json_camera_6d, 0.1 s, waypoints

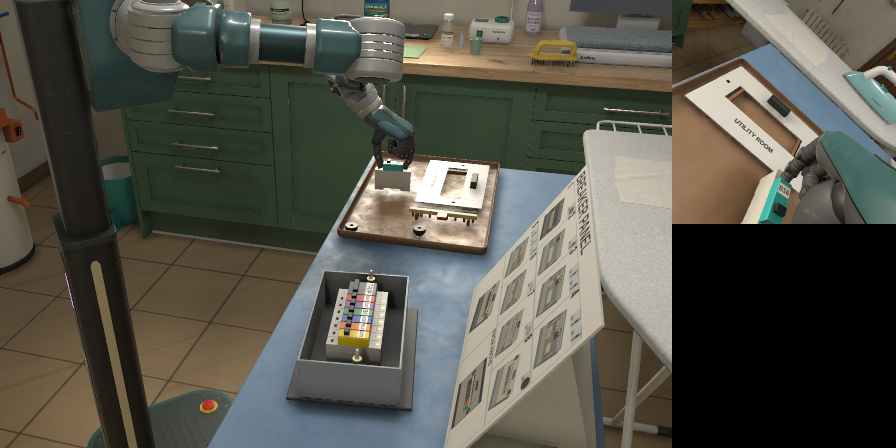R 131 -136 1523, 1 88 48, 99 7 -15, 26, tips 15 17 124, 15 71 125, 6 44 67, -10 40 59, -21 41 54. Base. Camera 695, -1 -88 -48
{"arm": {"position": [0.131, -0.136, 1.523], "rotation": [0.164, -0.474, 0.865, 0.986, 0.074, -0.147], "gripper": 0.026, "thumb": [0.015, 0.017, 0.124], "index": [0.015, 0.071, 0.125], "middle": [0.006, 0.044, 0.067], "ring": [-0.010, 0.040, 0.059], "little": [-0.021, 0.041, 0.054]}, "base": [0.000, 0.000, 0.000]}

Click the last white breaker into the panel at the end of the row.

{"arm": {"position": [0.130, -0.182, 1.495], "rotation": [0.174, -0.479, 0.860, 0.985, 0.082, -0.153], "gripper": 0.012, "thumb": [0.016, 0.036, 0.120], "index": [0.017, 0.053, 0.121], "middle": [0.006, 0.044, 0.064], "ring": [-0.010, 0.041, 0.057], "little": [-0.021, 0.041, 0.052]}, "base": [0.000, 0.000, 0.000]}
